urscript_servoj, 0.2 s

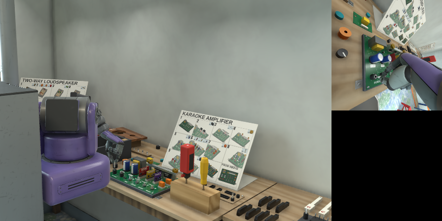R joints -46 78 41 -35 -95 86, 445 259 80, -25 -19 -95, 71 -70 -5, 0, tips 20 41 122, 22 57 121, 6 29 74, -8 26 70, -18 29 63. Torso joints 690. Base. Camera -558 -982 646, 72 67 -21, 69 -73 3
servoj([-0.7963, 1.3600, 0.041, -0.6022, -1.6537, 1.4984])
rq_move(255)
set_thumb([0.020, 0.041, 0.122])
set_index([0.022, 0.057, 0.121])
set_middle([0.006, 0.029, 0.074])
set_ring([-0.008, 0.026, 0.070])
set_little([-0.018, 0.029, 0.063])
set_torso([0.690])
set_base([0.000, 0.000, 0.0000])

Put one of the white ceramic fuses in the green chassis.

servoj([-0.7940, 1.3572, 0.040, -0.6011, -1.6484, 1.4986])
set_thumb([0.022, 0.051, 0.118])
set_index([0.021, 0.049, 0.119])
set_ring([-0.008, 0.026, 0.068])
set_little([-0.017, 0.029, 0.065])
set_base([0.000, 0.000, -0.0001])
